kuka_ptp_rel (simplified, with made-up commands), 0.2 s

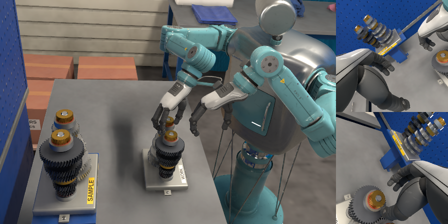R joints 111 4 -80 77 62 -89 68, 598 41 234, 0 0 -100, 100 5 0, 47, tips 9 16 124, 23 78 126, 4 78 125. L joints 103 35 -50 89 70 -98 25, 593 196 328, 0 0 -100, -94 34 0, 70, tips 15 -4 124, 21 -89 125, 4 -89 125. Torso joints 219. Base. Camera 1175 693 879, -54 -62 -57, -79 60 10

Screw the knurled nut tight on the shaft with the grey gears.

R: PTP_REL {A1 2.82, A2 2.88, A3 0.69, A4 -1.81, A5 2.93, A6 0.32, A7 -4.50}
R: GRIP(50.2)
R: SET_thumb({thumb_x 1.4, thumb_y 0.2, thumb_z 0.4})
R: SET_middle({middle_x 0.0, middle_y 1.6, middle_z 0.0})
L: PTP_REL {A1 0.35, A2 -0.06, A3 0.10, A4 -0.11, A5 0.10, A6 -0.24, A7 -0.02}
L: GRIP(69.6)
SET_torso({t1 -2.0})
